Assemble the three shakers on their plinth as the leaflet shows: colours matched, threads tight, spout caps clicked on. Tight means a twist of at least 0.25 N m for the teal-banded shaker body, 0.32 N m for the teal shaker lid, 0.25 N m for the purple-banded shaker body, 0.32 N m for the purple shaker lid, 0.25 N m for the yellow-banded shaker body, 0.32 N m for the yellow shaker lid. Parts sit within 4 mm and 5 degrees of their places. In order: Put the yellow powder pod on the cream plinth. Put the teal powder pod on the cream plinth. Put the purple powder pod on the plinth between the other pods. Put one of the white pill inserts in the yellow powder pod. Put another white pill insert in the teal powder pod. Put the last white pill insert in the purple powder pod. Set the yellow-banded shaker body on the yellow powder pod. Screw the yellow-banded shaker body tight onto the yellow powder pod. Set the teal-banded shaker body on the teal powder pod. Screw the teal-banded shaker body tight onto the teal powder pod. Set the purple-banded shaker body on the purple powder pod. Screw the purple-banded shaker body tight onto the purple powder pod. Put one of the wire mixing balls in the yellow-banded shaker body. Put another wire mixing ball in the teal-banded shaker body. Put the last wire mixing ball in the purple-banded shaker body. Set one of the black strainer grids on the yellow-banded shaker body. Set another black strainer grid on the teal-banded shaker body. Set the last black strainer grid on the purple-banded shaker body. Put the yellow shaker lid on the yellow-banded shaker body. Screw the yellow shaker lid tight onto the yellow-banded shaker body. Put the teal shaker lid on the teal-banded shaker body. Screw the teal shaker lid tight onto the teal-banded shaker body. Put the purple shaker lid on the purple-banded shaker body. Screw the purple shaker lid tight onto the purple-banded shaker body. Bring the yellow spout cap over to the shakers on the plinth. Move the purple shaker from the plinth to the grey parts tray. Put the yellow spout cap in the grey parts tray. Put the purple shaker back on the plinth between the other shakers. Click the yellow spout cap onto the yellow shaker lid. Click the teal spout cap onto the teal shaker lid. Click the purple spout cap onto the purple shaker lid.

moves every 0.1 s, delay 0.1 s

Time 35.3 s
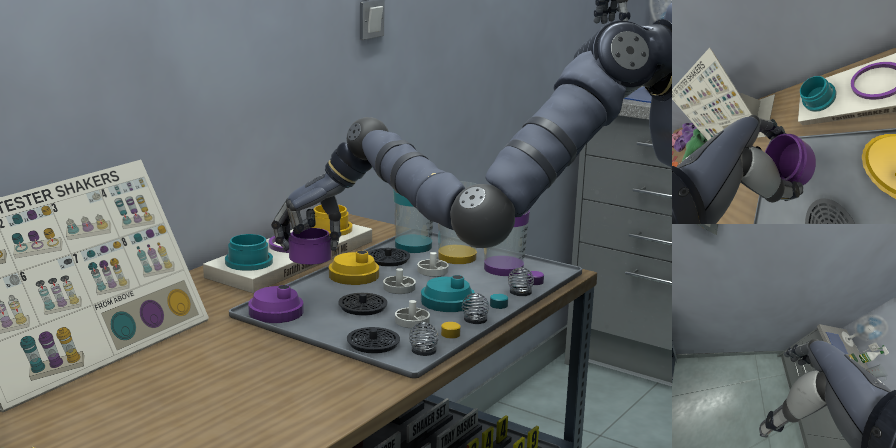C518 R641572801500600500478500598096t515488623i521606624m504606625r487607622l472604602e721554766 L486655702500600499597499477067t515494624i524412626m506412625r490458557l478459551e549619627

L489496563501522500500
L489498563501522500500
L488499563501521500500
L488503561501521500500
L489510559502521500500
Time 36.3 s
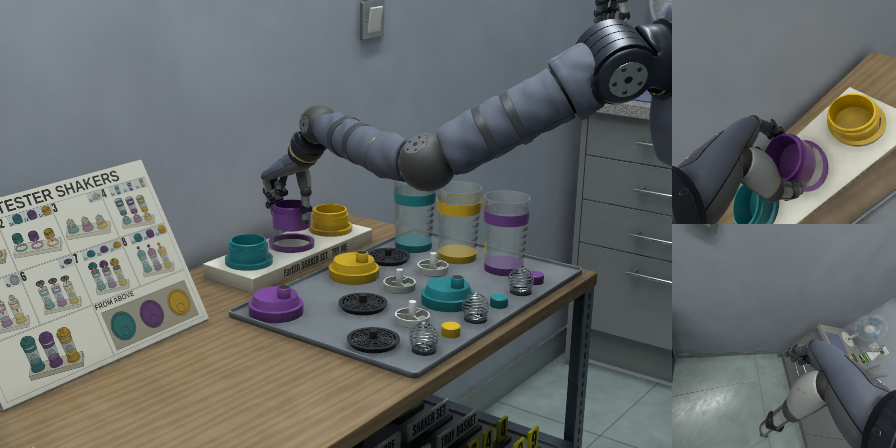C518 R641572801500600500478500598096t515488623i521606624m504606625r487607622l472604602e721554766 L476659752500600499567499426067t515494624i523412625m506412625r490458556l478459551e536612668

L500500500501500500500
hold
hold
L501509500
L501517499501500501500
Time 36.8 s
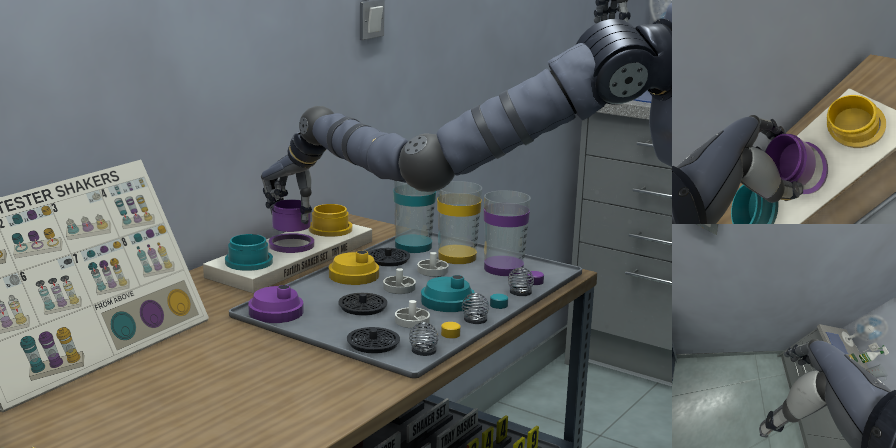C518 R641572801500600500478500598096t515488623i521606624m504606625r487607622l472604602e721554766 L476661753500600500567499426067t515494624i523412625m506412625r490458556l478459551e536612668

L500519499
L500515500
L500510501
L501507501
L501505500
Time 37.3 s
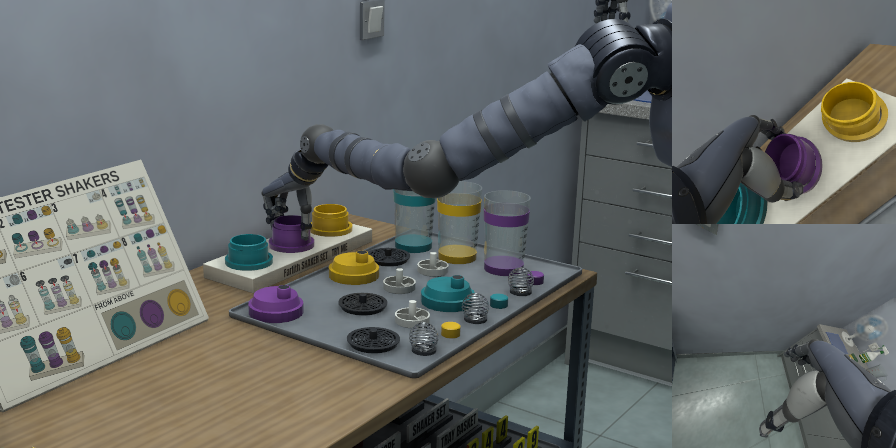C518 R641572801500600500478500598096t515488623i521606624m504606625r487607622l472604602e721554766 L476668753500600500567500426067t515494624i523412625m506412625r490458556l478459551e538615669

L500505499
L500503500
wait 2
Lt502478499i499511500m500511499r500499500
Lt501492500i500504500m500504500r500499500
Lt500501500i500499500m500499500r500501500
Lt500502500i500498500m500498500r500501500
Lt500503500i500497500m500497500
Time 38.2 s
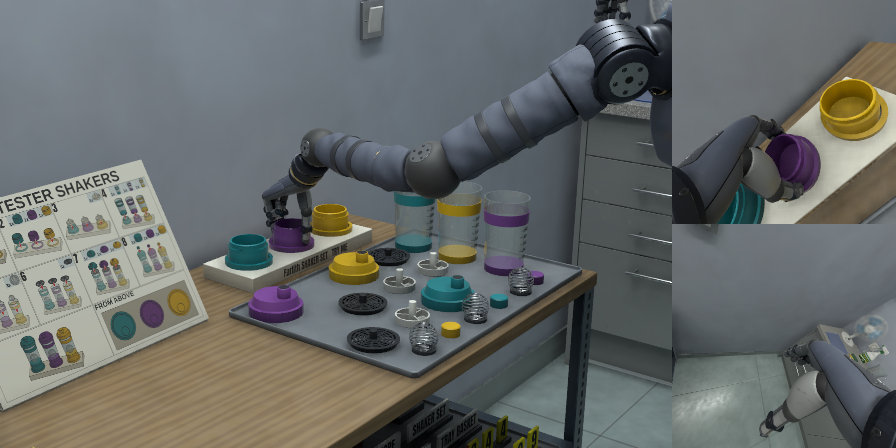C518 R641572801500600500478500598096t515488623i521606624m504606625r487607622l472604602e721554766 L476670753500600500567501426070t515496624i524411625m506411625r490458556l478459551e538615669

Lt500503500i500496500m500496500
Lt500507500i500492500m500492500r500500503l500501501
Li500494500m500494500r500501504l500502505
Li500497500r500501507l500501504
hold
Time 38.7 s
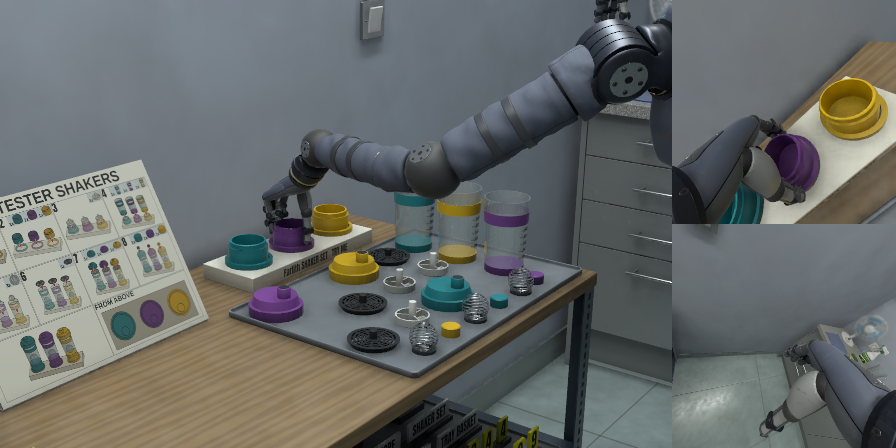C518 R641572801500600500478500598096t515488623i521606624m504606625r487607622l472604602e721554766 L476670753500600500567500426086t515504624i524403625m506403625r490459560l478460554e538615669

L500498500r500501504l500500502
L500493500t500499500r500500502
L501485499m501500500r500500502
L506474498500501500500l501500502
L515466496500502500500t500496500i500504500m500504500l501501503
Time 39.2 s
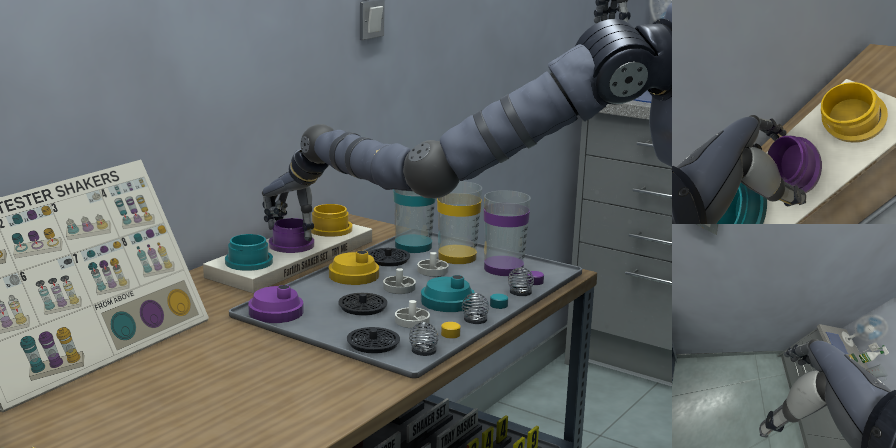C518 R641572801500600500478500598096t515488623i521606624m504606625r487607622l472604602e721554766 L477665752500600500567501426086t515504624i524403625m506403625r490460565l478460557e537614667

L532473490500504500500t500488500i500512500m500512500
L548486485499507499500t500488500m500512500l500500501
L556498482499509499500t500489500i500511500m500512500
L557504482500509499500t500489500i500511500m500512500
L557508482500508499500t500490500i500512500m500512500
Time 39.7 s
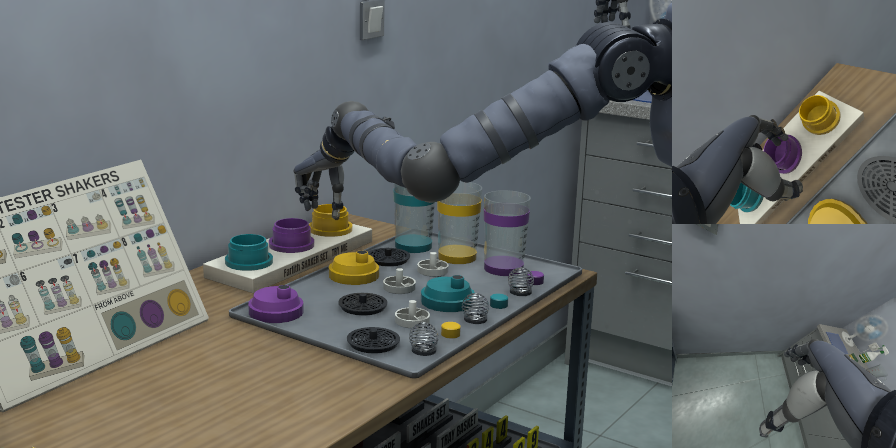C518 R641572801500600500478500598096t515488623i521606624m504606625r487607622l472604602e721554766 L499656746499600500558501419058t515490625i524417626m506417625r490460566l479461559e537612647

L557509483500508499500t500490500i500512500m500512500
L558510483500508499500t500491500i500505500m500505500
L557510483499508499500t500492500i500506500m500505500
L556509483499508500500t500498499i500504499m500503499
L552508484500508500500t501490497i499509498m500508498r500500498l500500498
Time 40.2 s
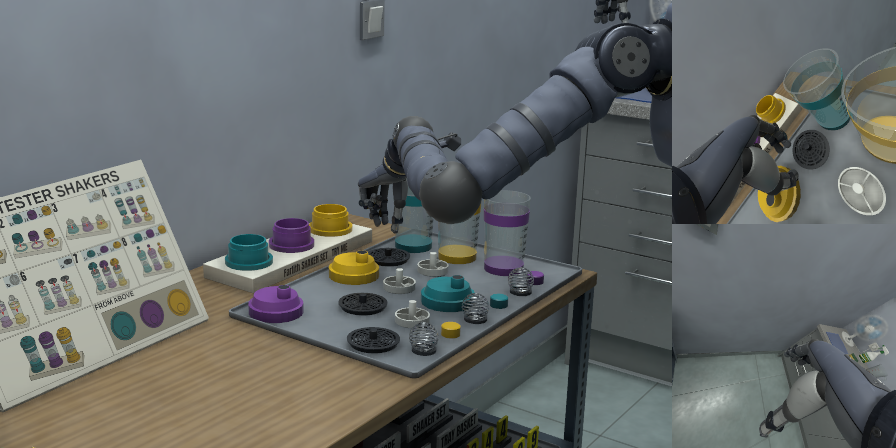C518 R641572801500600500478500598096t515488623i521606624m504606625r487607622l472604602e721554766 L530661737499600500546500411030t515476625i524430626m506430625r490460566l479461559e544616633

L540507487500506499500t500497499i500502499m500501499r499500500l501500500
L526504492500504499500t501488498i500505499m500504499r500500499l500500499
L513502497t500502501i500498501m500499501r500500501l500500501
Lt500493499i500503500m500504500r500500499l500500499
Lt499507502i500496501m500497501r500500501l500500501
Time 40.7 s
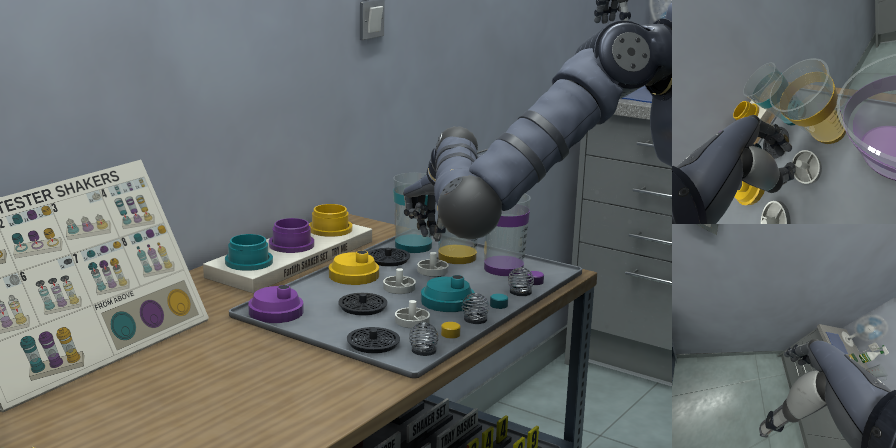C518 R641572801500600500478500598096t515488623i521606624m504606625r487607622l472604602e721554766 L545663732500600501539501408018t516468623i523436625m506435624r490460565l478461559e548619628

hold
L500501499
L500509499499500500500
L501517500
L501519501
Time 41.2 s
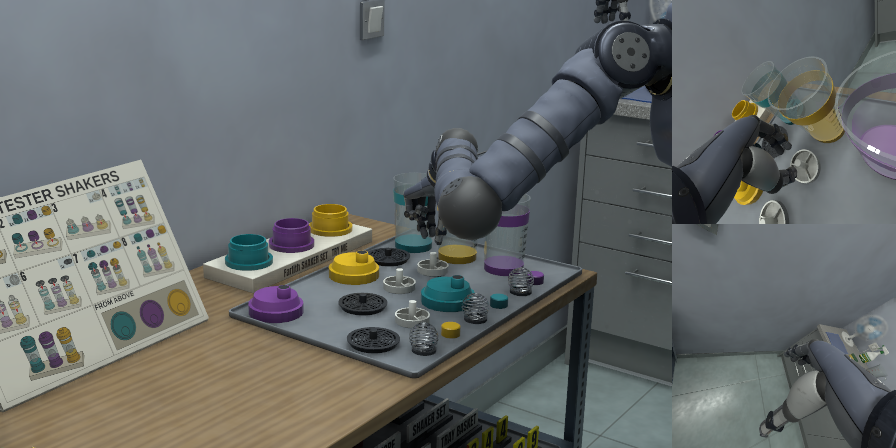C518 R641572801500600500478500598096t515488623i521606624m504606625r487607622l472604602e721554766 L545667732500600499539500408026t515474625i523433625m506433625r490460566l478461560e549620629

L500518500
L500513499
L500509499t500494500i500503500m500503500
L500506500t500493500i500504500m500504500
L500504500i500504500m500504500
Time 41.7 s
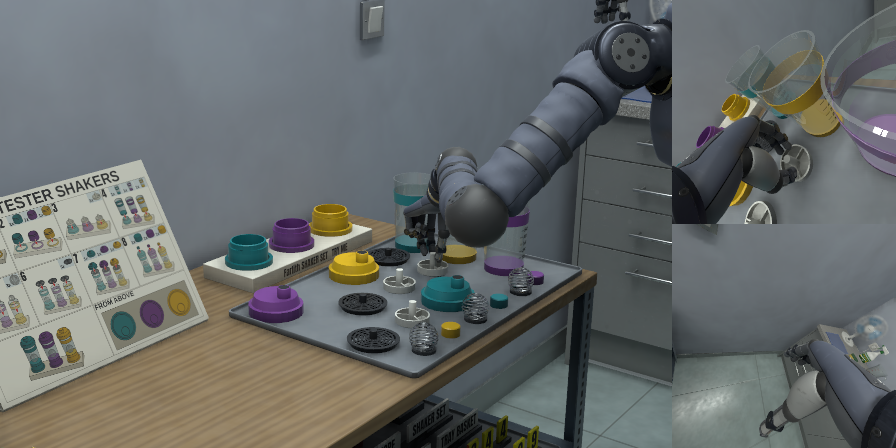C518 R641572801500600500478500598096t515488623i521606624m504606625r487607622l472604602e721554766 L545674732500600500538500408020t515470625i523435625m506435625r490460566l478461560e551622629

L500502500t500495500i500504500m500504500
Lt500495500i500504500m500504500
Lt500495500i500504500m500504500
Lt500495500i500505500m500504500
Lt500495499i500505500m500504500
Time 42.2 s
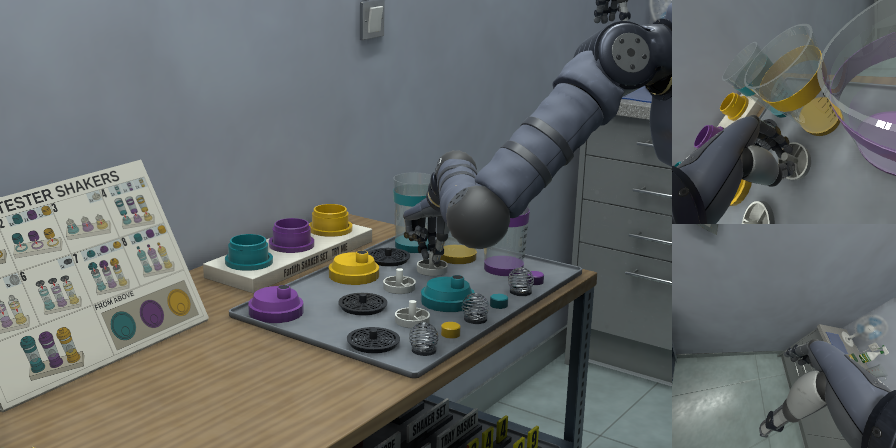C518 R641572801500600500478500598096t515488623i521606624m504606625r487607622l472604602e721554766 L545675732500600500539500408008t515463625i523440625m506440625r490460566l478461560e552622629

Lt500500499i500500499m500502500
Lt501491497i499503499m500503499l501500499
Lt502483494i499506497m500506497r500500497l501500497
Lt502481493i499508497m499507496
Lt501486495i499507498m499506497r500500497
